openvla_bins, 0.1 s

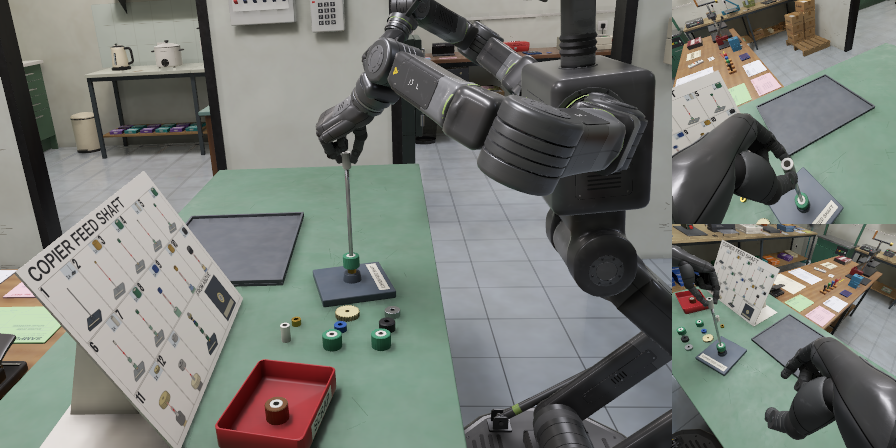R 116 -308 1368, 19 98 -6, -95 16 -28, 26, tips 15 18 124, 15 75 125, 6 44 74, -10 40 66, -21 39 59. L 18 -121 1099, 14 70 70, 98 3 -22, 3, tips 15 -34 124, 16 -59 125, 7 -45 63, -10 -42 56, -22 -41 51. Base. Camera 540, -6 -93 -35

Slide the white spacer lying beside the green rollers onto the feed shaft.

128 128 128 128 128 128 70 128 128 128 128 128 128 128 128 128 128 128 128 128 128 128 128 130 128 128 128 128 1 128 128 128 128 128 128 128 128 128 128 128 128 128 128 128 128 128 128
